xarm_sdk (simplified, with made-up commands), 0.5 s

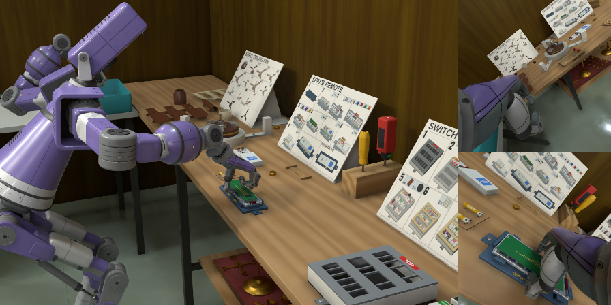R 504 -398 19, 1 -2 -100, 100 -1 1, 30, tips 16 16 107, 16 79 108, 7 44 71, -10 41 64. L 199 440 202, 0 0 -100, -100 9 0, 8, tips 18 -30 106, 18 -64 108, 6 -43 74, -10 -41 66. Base. Camera -70 -1825 696, 33 88 -34, 93 -36 -3
right.set_servo_cartesian([504.4, -397.8, 18.7, 179.6, 1.4, 89.5])
right.set_gripper_position(266)
right.move_thumb(15.6, 16.3, 107.1)
right.move_index(15.9, 78.7, 107.6)
right.move_middle(6.7, 43.8, 70.9)
right.move_ring(-9.8, 40.6, 63.6)
left.set_servo_cartesian([199.2, 439.8, 202.3, -179.8, -0.3, -94.9])
left.set_gripper_position(71)
left.move_thumb(17.9, -30.4, 106.0)
left.move_index(17.6, -63.8, 108.2)
left.move_middle(6.3, -43.1, 74.3)
left.move_ring(-10.0, -40.5, 65.8)
base.move(0.0, 0.0, 0.0)

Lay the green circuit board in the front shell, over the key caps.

right.set_servo_cartesian([504.6, -397.7, 28.9, 179.6, 1.4, 89.5])
right.set_gripper_position(272)
right.move_thumb(16.1, 16.1, 107.3)
right.move_index(16.0, 77.8, 107.6)
right.move_middle(6.7, 43.8, 73.3)
right.move_ring(-9.8, 40.6, 65.0)
left.set_servo_cartesian([199.4, 439.7, 202.2, -179.8, -0.3, -94.9])
left.set_gripper_position(72)
left.move_thumb(17.9, -30.2, 106.0)
left.move_index(17.4, -63.6, 108.1)
left.move_middle(6.3, -43.2, 74.5)
left.move_ring(-10.0, -40.5, 65.3)
base.move(0.1, 0.1, 0.0)
